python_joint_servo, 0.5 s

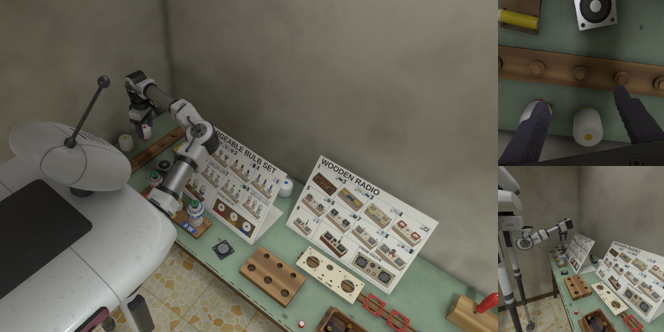R joints -3 109 -93 85 -71 90 156, 629 408 153, -1 -2 -100, -93 -36 1, 65. Torso joints 627. Base. Camera -35 -539 1199, 56 37 -74, 62 -78 7
arm.servo_j([-0.053, 1.900, -1.625, 1.479, -1.231, 1.565, 2.725])
arm.gripper.move(0.065)
torso.move(0.627)
base.move(0.000, 0.000, 0.000)

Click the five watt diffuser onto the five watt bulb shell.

arm.servo_j([-0.417, 1.793, -1.758, 0.857, -1.289, 1.588, 2.751])
